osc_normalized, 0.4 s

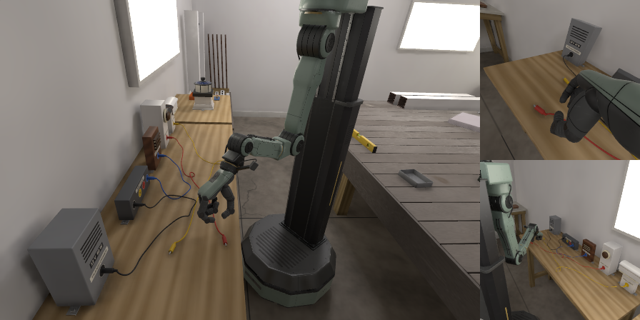R 614 130 51, 6 34 -94, 98 -18 0, 12, tips 22 35 129, 24 78 131, 7 53 89, -13 48 79. Base. Camera 965 644 627, -56 -67 -49, -78 62 4

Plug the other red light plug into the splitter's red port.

[0.025, 0.163, -0.137, 0.000, 0.000, 0.021, 0.80, 0.000, 0.000, 0.000, 0.000, 0.000, 0.000, 0.000, 0.000, 0.000, 0.000, 0.000, 0.000, 0.000, 0.000, 0.000]
